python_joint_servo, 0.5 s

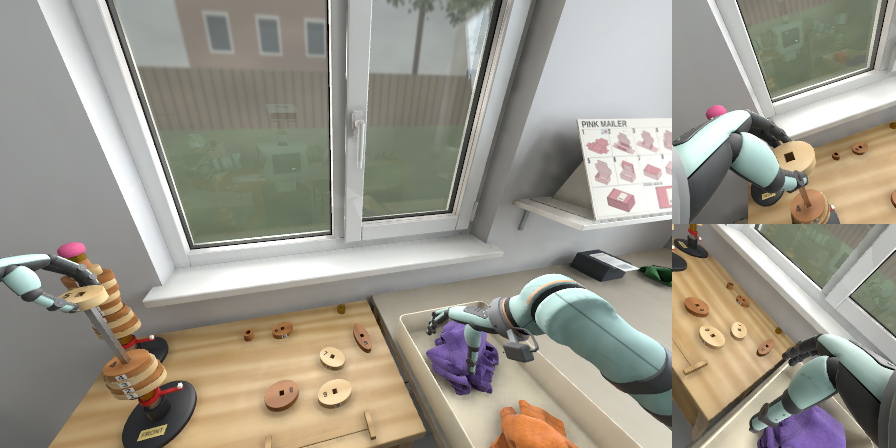R joints 39 59 -15 121 100 -93 52, 461 -198 222, -10 18 -98, 87 50 0, 77, tips 12 -5 105, 18 84 105, 4 84 105. L joints -2 80 45 114 118 -96 80, 416 434 372, 19 -47 -86, -92 -38 0, 38, tips 12 -14 105, 18 -64 106, 3 -65 105. Torso joints 232. Base. Head 3 18. Camera 162 6 629, 90 5 -43, 5 -100 -1
right.servo_j([0.681, 1.038, -0.269, 2.114, 1.749, -1.617, 0.913])
right.gripper.move(0.077)
right.move_thumb(0.012, -0.005, 0.105)
right.move_index(0.018, 0.084, 0.105)
right.move_middle(0.004, 0.084, 0.105)
left.servo_j([-0.039, 1.388, 0.791, 1.995, 2.052, -1.675, 1.403])
left.gripper.move(0.038)
left.move_thumb(0.012, -0.014, 0.105)
left.move_index(0.018, -0.064, 0.106)
left.move_middle(0.003, -0.065, 0.105)
torso.move(0.232)
base.move(0.000, 0.000, 0.000)
head.move(0.052, 0.309)

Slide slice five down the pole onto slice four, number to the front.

right.move_index(0.017, 0.085, 0.105)
left.servo_j([-0.050, 1.349, 0.776, 2.019, 2.014, -1.657, 1.390])
left.gripper.move(0.023)
left.move_thumb(0.014, -0.035, 0.101)
left.move_index(0.017, -0.050, 0.103)
left.move_middle(0.003, -0.057, 0.104)
head.move(0.052, 0.308)
